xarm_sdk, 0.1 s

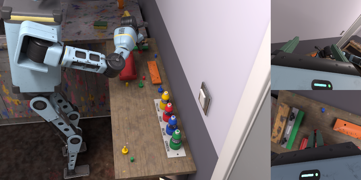R 535 32 994, 36 16 -92, 42 -91 1, 6. L 472 211 1313, 67 -73 -11, -72 -68 13, 110. Base. Camera 178 -1293 1898, 18 72 -68, 97 -24 0
right.set_servo_cartesian([534.6, 31.9, 993.5, 179.7, -23.2, 24.8])
right.set_gripper_position(46)
left.set_servo_cartesian([472.4, 210.7, 1312.6, 128.6, -80.1, 4.6])
left.set_gripper_position(850)
base.move(0.0, 0.0, 0.0)

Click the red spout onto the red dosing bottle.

right.set_servo_cartesian([529.9, -12.1, 1020.5, 180.0, -22.8, 21.7])
right.set_gripper_position(3)
left.set_servo_cartesian([472.4, 210.7, 1312.6, 128.8, -80.1, 4.4])
